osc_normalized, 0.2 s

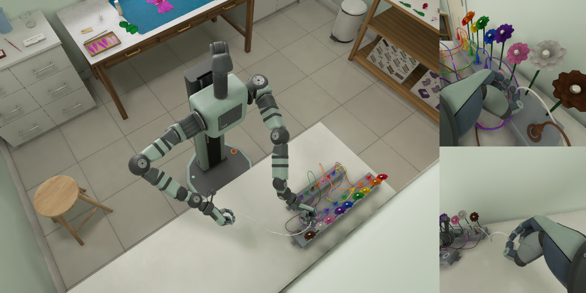R 509 -255 173, 30 82 -49, 94 -34 1, 0, tips 14 30 91, 16 44 92, 6 37 56, -8 35 49. L 730 48 64, 80 -33 -49, -34 -94 8, 0, tips 15 -30 90, 17 -44 92, 6 -38 55, -8 -36 48. Base. Camera 850 -533 1570, -43 27 -86, 58 82 -3

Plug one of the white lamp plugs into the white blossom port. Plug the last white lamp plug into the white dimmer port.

[0.000, 0.000, 0.000, 0.000, 0.000, 0.000, 1.00, 0.000, 0.000, 0.000, 0.000, 0.000, 0.000, 0.000, 0.000, 0.000, 0.000, 0.000, 0.000, -0.004, 0.009, -0.005, 0.000, 0.000, 0.000, 1.00, 0.000, 0.000, 0.000, 0.000, 0.007, -0.004, 0.000, 0.000, -0.006, 0.000, 0.000, 0.000, 0.000, 0.000, 0.000]
